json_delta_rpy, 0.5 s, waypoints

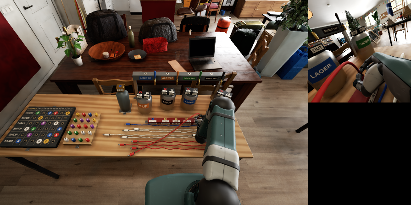R 638 -179 64, 86 29 -42, 32 -95 0, 0, tips 19 37 104, 19 52 106, 6 45 63. Base. Camera 17 173 949, 65 -1 -76, -1 -100 0

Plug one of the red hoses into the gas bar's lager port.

{"arm": {"position": {"x": -11.1, "y": -3.8, "z": 4.8}, "rotation": {"roll": 0.1, "pitch": 0.2, "yaw": -0.8}, "thumb": {"thumb_x": -0.6, "thumb_y": -0.1, "thumb_z": -0.7}, "index": {"index_x": -0.1, "index_y": 4.6, "index_z": -1.2}, "middle": {"middle_x": 0.0, "middle_y": -0.6, "middle_z": 5.7}}}
